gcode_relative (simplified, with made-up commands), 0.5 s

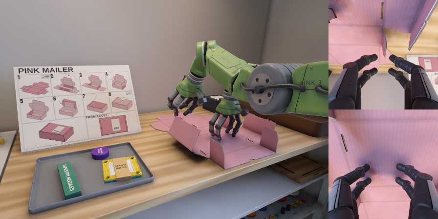R 587 -33 19, 8 1 -100, -2 100 1, 60, tips 19 -38 147, 18 38 146, -18 38 147, -18 -38 147. L 680 126 111, 49 6 -87, -4 100 5, 26, tips 18 21 147, 18 -21 147, -18 -21 147, -18 21 147. Base. Camera 15 547 353, 84 -45 -29, -46 -89 3

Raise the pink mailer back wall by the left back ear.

T1 G91 G1 X-0.4 Y-0.1 Z0.3 A0.0 B0.0 C0.0 S66.7
T2 G91 G1 X12.7 Y1.0 Z-18.7 A0.0 B-0.4 C-0.4 S26.2
